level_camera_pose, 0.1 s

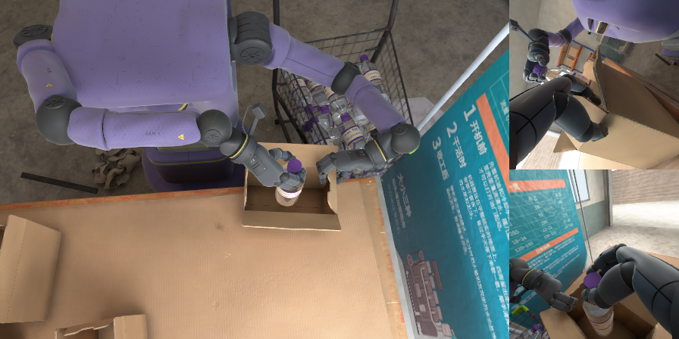R 90 721 279, 68 67 29, 36 3 -93, 21, tips 16 20 106, 26 57 107, 7 57 107. L 199 874 310, -36 84 -41, 92 39 0, 32, tips 15 -13 106, 26 -61 106, 7 -61 106. Camera 1057, 0 93 35, 100 -1 0
R523680320568567529536503407021t500500500i500500500m500500500 L550719327464584459592539500032t500500500i500500500m500500500

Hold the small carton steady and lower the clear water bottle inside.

R522692320568567529536503407006t501524492i500485494m500492497 L549720327463584460592540500017t503489499i500505499m500503499
